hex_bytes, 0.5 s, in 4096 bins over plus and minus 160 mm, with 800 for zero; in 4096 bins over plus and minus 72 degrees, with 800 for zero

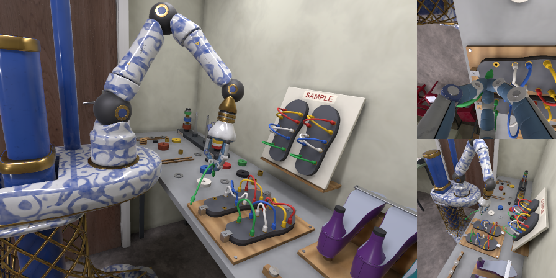R 50 308 706, -14 97 -20, 99 13 -7, 0, tips 0 -5 147, 3 4 148, -7 6 147. Base. Camera 451, 3 29 96, 100 -9 0

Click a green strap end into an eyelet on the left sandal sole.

7DA8BEA1982D7B080493E800800800800800800800800800800800800
